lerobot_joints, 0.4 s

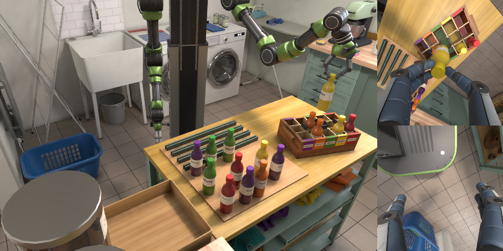R joints 3 -24 64 -2 -74 -2, 99 -224 573, 9 0 -100, 100 -1 9, 126, tips 0 -75 146, 12 74 147, -12 74 147. L joints 26 50 88 -17 -104 -159, 627 522 1229, -3 -6 -100, 56 83 -7, 17, tips 0 16 145, 12 -17 146, -12 -18 146. Torso joints 706. Base. Camera 1658 -284 1731, -82 14 -56, 16 99 1
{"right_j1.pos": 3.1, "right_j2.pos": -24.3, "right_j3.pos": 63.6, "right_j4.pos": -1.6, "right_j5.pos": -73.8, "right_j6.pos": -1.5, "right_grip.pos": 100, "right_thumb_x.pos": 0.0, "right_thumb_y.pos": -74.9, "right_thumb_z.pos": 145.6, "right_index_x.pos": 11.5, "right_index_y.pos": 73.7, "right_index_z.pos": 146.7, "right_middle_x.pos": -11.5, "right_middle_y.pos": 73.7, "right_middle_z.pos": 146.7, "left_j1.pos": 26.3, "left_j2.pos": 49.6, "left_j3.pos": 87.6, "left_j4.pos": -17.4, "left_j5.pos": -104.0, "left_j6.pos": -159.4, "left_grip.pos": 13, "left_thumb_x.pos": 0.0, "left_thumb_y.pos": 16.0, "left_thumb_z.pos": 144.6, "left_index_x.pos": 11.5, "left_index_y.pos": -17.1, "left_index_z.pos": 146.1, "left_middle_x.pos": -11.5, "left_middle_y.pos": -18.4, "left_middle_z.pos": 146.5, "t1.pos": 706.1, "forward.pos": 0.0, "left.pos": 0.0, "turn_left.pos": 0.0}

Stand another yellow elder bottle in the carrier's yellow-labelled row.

{"right_j1.pos": 3.6, "right_j2.pos": -24.2, "right_j3.pos": 63.4, "right_j4.pos": -1.9, "right_j5.pos": -73.7, "right_j6.pos": -1.9, "right_grip.pos": 100, "right_thumb_x.pos": 0.0, "right_thumb_y.pos": -74.8, "right_thumb_z.pos": 145.6, "right_index_x.pos": 11.5, "right_index_y.pos": 73.6, "right_index_z.pos": 146.8, "right_middle_x.pos": -11.5, "right_middle_y.pos": 73.6, "right_middle_z.pos": 146.8, "left_j1.pos": 32.1, "left_j2.pos": 48.3, "left_j3.pos": 77.9, "left_j4.pos": -18.4, "left_j5.pos": -93.8, "left_j6.pos": -154.7, "left_grip.pos": 2, "left_thumb_x.pos": 0.0, "left_thumb_y.pos": -5.2, "left_thumb_z.pos": 134.6, "left_index_x.pos": 11.5, "left_index_y.pos": -0.4, "left_index_z.pos": 139.1, "left_middle_x.pos": -11.5, "left_middle_y.pos": 0.9, "left_middle_z.pos": 138.6, "t1.pos": 706.4, "forward.pos": 0.0, "left.pos": 0.0, "turn_left.pos": 0.0}
